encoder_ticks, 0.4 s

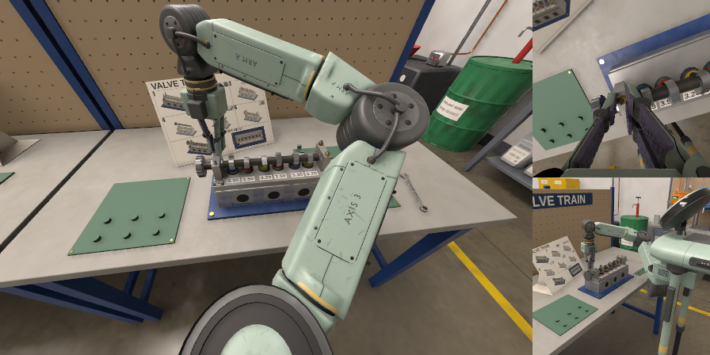R joints 47 117 -70 99 -59 103 81, 660 78 176, 0 0 -100, -35 -94 0, 12. Torso joints 586. Base. Head -7 45. Camera 237 -10 458, 70 -9 -70, -12 -99 0
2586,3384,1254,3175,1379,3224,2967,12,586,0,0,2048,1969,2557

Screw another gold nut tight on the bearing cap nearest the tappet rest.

2597,3398,1247,3179,1391,3211,3590,10,586,0,0,2048,1969,2557
